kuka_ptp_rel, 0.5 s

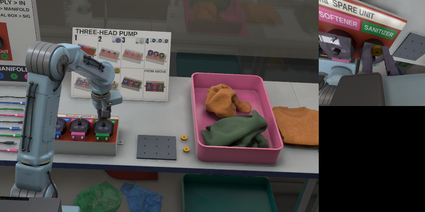R joints 10 22 -13 112 -8 55 -69, 480 -152 119, 0 0 -100, 48 -88 0, 22. Torso joints 471. Camera -809 -322 1177, 79 -3 -61, 1 -100 5

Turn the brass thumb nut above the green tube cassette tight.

PTP_REL {A1 -10.77, A2 2.88, A3 -14.05, A4 -1.98, A5 7.86, A6 2.21, A7 52.98}
GRIP(0.3)
